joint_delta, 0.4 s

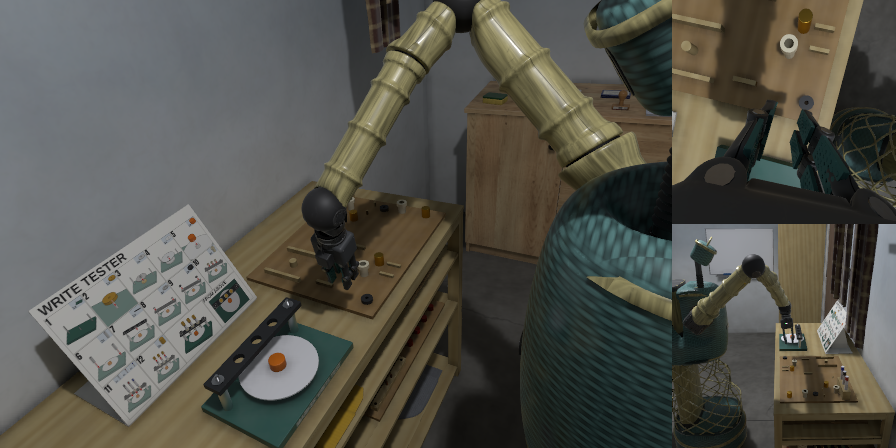R joints 137 19 41 121 -72 -62 -9, 621 -96 125, 13 -29 -95, -99 3 -14, 30. Torso joints 540. Base. Camera 105 595 794, 51 -68 -53, -84 -52 -13

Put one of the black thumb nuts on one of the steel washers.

R488583478523529561543500 B500500500
